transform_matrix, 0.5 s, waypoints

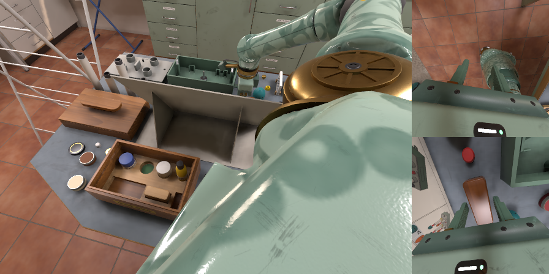R 289 -608 38, 0 1 -100, 43 -90 -1, 57. L 317 295 115, -2 0 -100, 1 -100 -1, 51. Base. Head -57 54. Camera 101 -61 577, 31 -49 -81, -84 -54 0
right matrix: 0.901 0.434 -0.003 0.289 0.434 -0.901 0.006 -0.608 0.000 -0.007 -1.000 0.038; gripper: 0.057
left matrix: 1.000 0.015 -0.015 0.317 0.015 -1.000 0.005 0.295 -0.015 -0.005 -1.000 0.115; gripper: 0.051
base: 0.000 0.000 0.000
head: -1.000 0.949

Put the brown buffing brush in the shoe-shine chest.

right matrix: 0.900 0.435 0.001 0.289 0.435 -0.900 0.001 -0.607 0.002 0.000 -1.000 0.038; gripper: 0.035
left matrix: 1.000 0.022 -0.011 0.317 0.022 -1.000 0.005 0.296 -0.011 -0.005 -1.000 0.115
head: -0.997 0.950
